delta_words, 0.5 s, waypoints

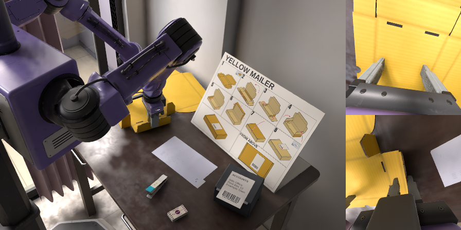R -75 921 985, -3 100 8, 41 8 -91, 23. L -160 942 1170, 0 100 0, 90 0 44, 90. Base. Camera 957, 0 67 74, 100 0 0

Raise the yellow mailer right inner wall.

R right 3 down 4 near 3 tipaway 0 close 1 L left 1 down 13 tipaway 0 open 1 B500500500
